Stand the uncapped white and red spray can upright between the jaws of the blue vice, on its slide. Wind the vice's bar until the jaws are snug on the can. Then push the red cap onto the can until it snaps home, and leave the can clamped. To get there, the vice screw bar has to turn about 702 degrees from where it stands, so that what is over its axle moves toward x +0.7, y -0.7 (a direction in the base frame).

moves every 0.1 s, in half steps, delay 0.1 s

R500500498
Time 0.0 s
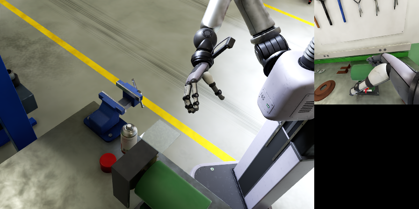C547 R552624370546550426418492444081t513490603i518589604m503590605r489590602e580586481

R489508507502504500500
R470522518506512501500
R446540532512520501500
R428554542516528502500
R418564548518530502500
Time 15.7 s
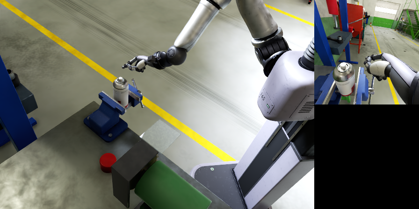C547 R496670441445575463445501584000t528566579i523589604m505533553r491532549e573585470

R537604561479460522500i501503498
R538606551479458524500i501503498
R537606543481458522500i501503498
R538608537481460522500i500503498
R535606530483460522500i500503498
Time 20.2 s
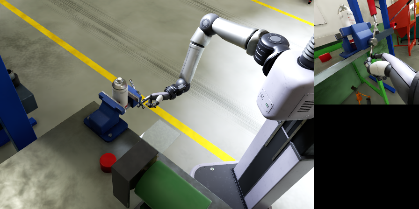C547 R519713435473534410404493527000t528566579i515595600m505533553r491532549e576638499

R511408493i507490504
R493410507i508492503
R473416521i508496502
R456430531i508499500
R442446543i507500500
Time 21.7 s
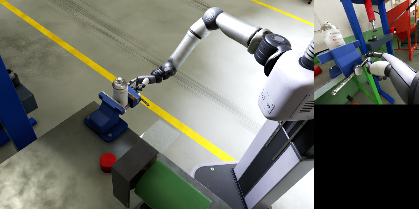C547 R501707449473534410404490526000t528566580i535593600m505533553r491532549e572637496

R545572459i492507498
R559556449i492503500
R567534444i491499502
R570514440i492495504e515512512
R565492443i492491507e516500516
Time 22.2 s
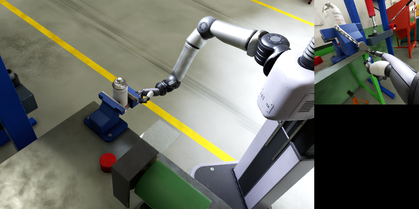C547 R508718443472534410404491527000t528566580i528610592m505533553r491532549e571642494

R560476451i496488508
R549466460i498486509
R540462467i501486508
R531460476i503485508
R524462481i505486506
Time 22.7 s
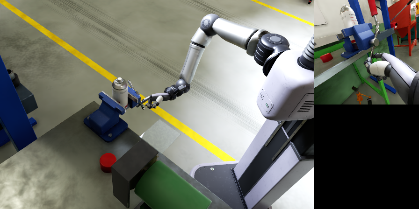C547 R518714434472534410404493527000t528566580i516603597m505533553r491532549e575640498

R520470486i506486506
R513480490i506486505
Ri507487505
Ri508487504
Ri509488504
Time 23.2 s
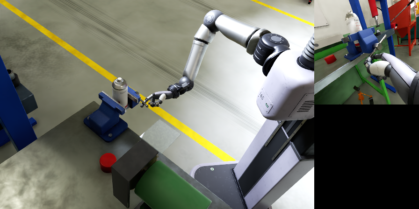C547 R520710433473534410404494527000t528566580i516593602m505533553r491532549e578638501

Ri510489503
Ri510490503
Ri510490503
Ri510490503
R509490489i510490503
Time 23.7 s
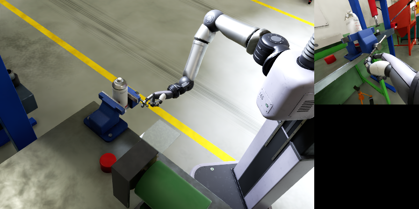C547 R520710433473534410404494527000t528566580i519591602m505533553r491532549e578638501

R510484487i510491502
R510476487i511491502
R510472487
R510472487i512491502
R510474487
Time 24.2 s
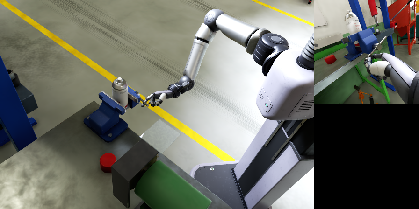C547 R521709433473534410404496527000t528566580i519591602m505533553r491532549e579637502

Ri514492502
hold
Ri515492502
Ri516491502
R505480489
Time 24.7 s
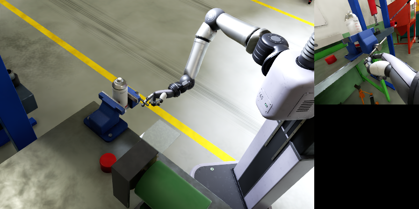C547 R521708433474534410404498527000t528566580i519593602m505533553r491532549e580636502

R503494492i517490502
R502516498i518490501
R515520512505498513500i518491501
R535510528508502513500i516490500
R546478520515508512500i513492500
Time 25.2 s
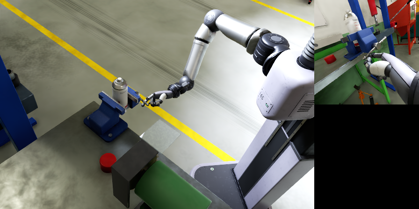C547 R521711434473534410404495527000t528566580i530588603m505533553r491532549e579638502

R544440487523514511500i508495500
R521414442527516507500i506497499
R497416407528512501500i496506499
R469428389525508495500i489510499
R450440383521506490500i489509499e410462431
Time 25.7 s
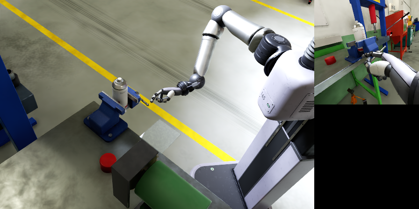C547 R526699427463546419407486534000t528566579i536585603m505533553r491532549e581632503

R437452384520504488500i492505499
R429460385518504488500i495502500
R419468386518502488500i497501500
R415474387516502486500
R408480390516504484500
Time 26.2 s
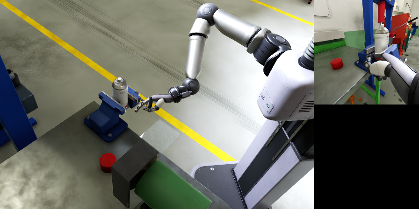C547 R511690404465559427407489535000t528566579i525592602m505533553r491532549e561623482

R406486392516504484500
R408496396518504484500
R409504398518504482500
R422514408516504482500
R437522422516504484500
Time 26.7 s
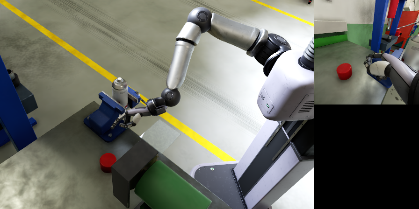C547 R493689384471570435407495536000t528566579i524592602m505533553r491532549e553616459

R460520445511502489500
hold
R495504489
hold
hold
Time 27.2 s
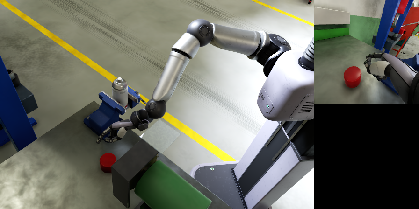C547 R485693374476577440407500537000t528566579i524592602m505533553r491532549e551617442

hold
hold
Rt500493508i499500501m500499505r500499501
Rt497474521i496499501m500502523r501495512
Rt491443526i494497502m499525546r499510541
Rt489436516m499545544r498538551
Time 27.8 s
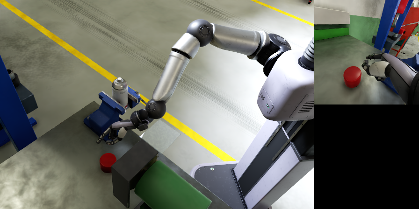C547 R485693374476577441407500537009t525542600i521591603m504535579r492527566e551617442

Rt488448503i497498501m499553526r498560537
Rr499545514
Rm500518500r500522500
Rr500511498
hold
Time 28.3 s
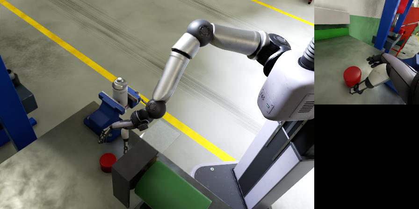C547 R485693374476577441407500537081t513490603i518589604m503589605r490585603e551617442

hold
hold
R495514487500500498500t499504501i500498501m500498500r500498500
R491530475t499505501i500495501m500495500r500495500
R488544464m500495500
R489548460t500505501m500499500
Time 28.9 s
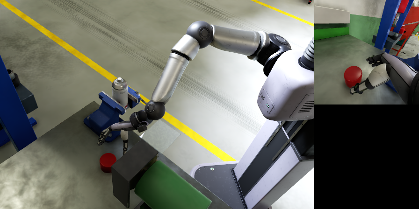C547 R484696372477577441407500537080t512493604i518586605m503586605r490586602e551621438

R490542465t500501500i500499500m500498500
R491532473m500499500
R496520483
Rt500499500
hold
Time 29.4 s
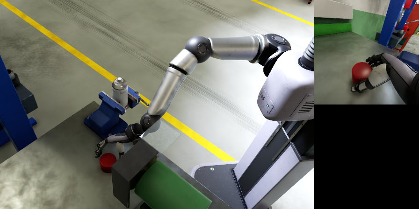C547 R481704366477577441407501537076t513495604i518584605m504584605r490585602e551628432

hold
hold
R500498498t500506500i500495500m500495500r500495500
hold
R500500498t500506500i500495500m500495500r500495500
R500500498t500506500i500495500m500495500r500495500
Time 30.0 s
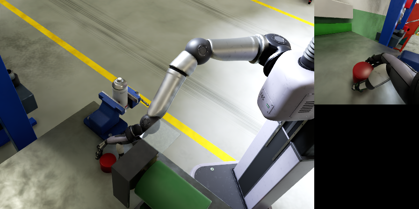C547 R481704366477577441407500537066t513500604i518579605m504580605r490580602e551628431

Rt500506500i500495500m500495500r500495500
R502500496t500506500i500495500m500495500r500495500
R502502496t500506500i500495500m500495500r500495500
Rt500501500i500499500m500495500r500495500
R500502498t500509500i500495500m500498500r500495500
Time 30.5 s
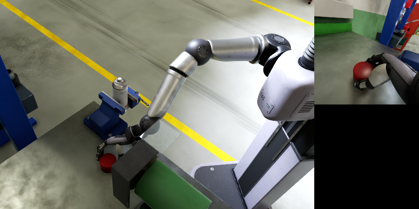C547 R481704365477577441407500537056t513505604i518574605m504573605r490572602e551629431

R500502498t501526496i500486499m500494499
Rt503542489i499477497m500490498
Rt503544486i499475496m500487498r500493499
Rt503543485i499472495m500484497
Rm500483497r500492499
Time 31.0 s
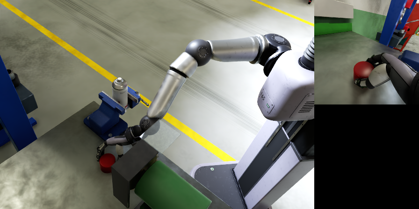C547 R481705365477577441407500537049t514511604i518572605m503572605r490569602e551629431

Ri499472494
hold
R504488502
R505466509498502500500e498472518
R505434523498508500500e498448536
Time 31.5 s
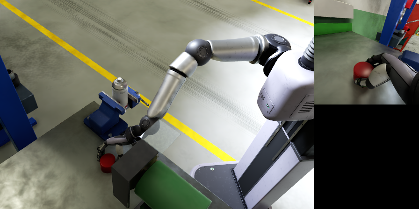C547 R481703365477577441407500537047t514511605i517570605m503571605r489567602e551628431

R505406539496512502500
R508390553496516500500
R509384561496518500500t501542484m501486497r501493499
R508384569498522500500
R507388575498524500500
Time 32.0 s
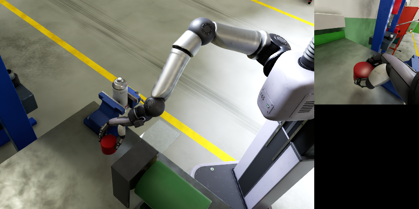C547 R482684375471575441411501546047t514511605i517570605m503571605r489567602e552614440

R506392581500526500500
R506396585502526500500
R507400590504528500500
R507406593504530498500
R508416602502532498500
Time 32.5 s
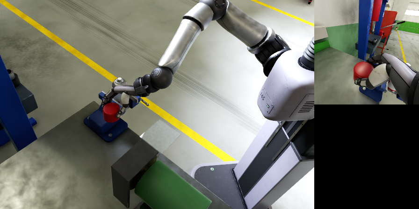C547 R483661394459576449423501564047t513511605i517570605m503571605r490567602e560595455

R509428610502536498500
R511448612502536498500e535474559
R511468610502534498500
R508488600502530498500
R506502583502524500500
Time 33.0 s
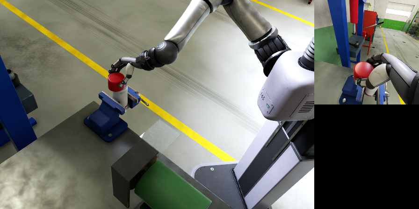C547 R484651418449577461440501580047t513511605i517570605m503571605r490567602e568589467

R505508559502518500500t500542485i500474495
R504506531
hold
hold
hold
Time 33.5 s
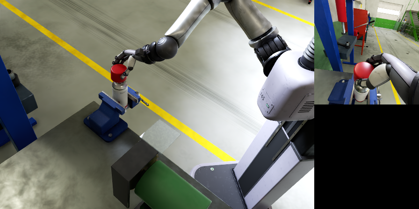C547 R485652426446577466447500585048t511510605i518570605m503571605r490568602e569589470

R504512498
R506526499498500500500t503544484i498475495r501493500
R506538499
R504540498
R504534498
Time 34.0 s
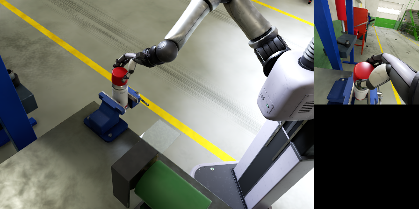C547 R485656426446577466447501585050t511509604i518570605m503572605r490568602e568590470

R502528498
R502522498
R502520496t505545484r501493499
R504522497
R502528496
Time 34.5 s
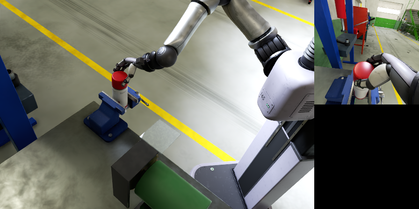C547 R485661426445576466447500585051t514508605i518571605m504572605r490568602e566592469

R502534496
R500536496t503545484m500485498r500494499
R501536494
hold
hold
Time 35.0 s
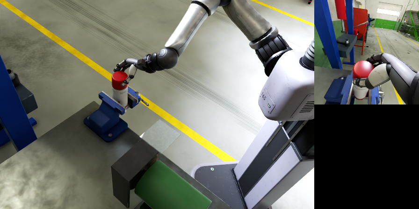C547 R486662426444575466447499585052t518508605i519572605m504573605r490568601e566593469

hold
R499524494t499524496i499486499m500492499r500497500
R499514494t499500500i500499500m500499500r500500501
R499508494t499498500i500501500m500501500r500502500
R497502494t499497499i499502500m499502500r500503500
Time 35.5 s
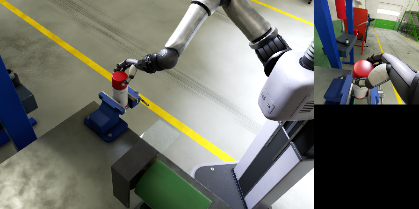C547 R486663426445576466447500585055t519507604i520574605m505574605r490569602e566593469

R498494496t499497499i499503500m500503500r500504500
R502486496t498491499i499507500m500507500r500507500
R512476503t497485500i499511500m500515501r500514500
R523464513t496485499m499512500r500514500
R538446523t497491499i499507499m499507500r500509500
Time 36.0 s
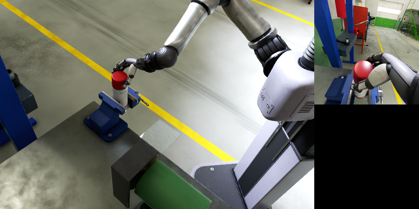C547 R487660426446577465447501585081t515492604i518586605m504588606r490584602e567591470

R547432528t498497499r500506500
R553426531
R551430530t499501500
R543440525
R534452520
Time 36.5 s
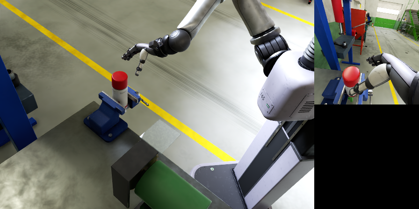C547 R496646433446577465447501585081t513489603i518588605m503590605r490590602e579585480

R523470511
R512484503
hold
hold
hold
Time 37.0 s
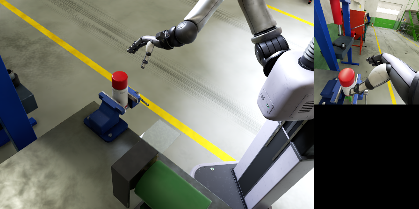C547 R499642434446577465447501585081t513490603i518588605m503590605r490590602e582584482

hold
hold
hold
hold
hold
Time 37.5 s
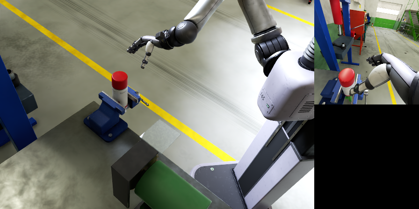C547 R499642434446577465447501585081t513490603i518588605m503590605r490590602e582584482

done
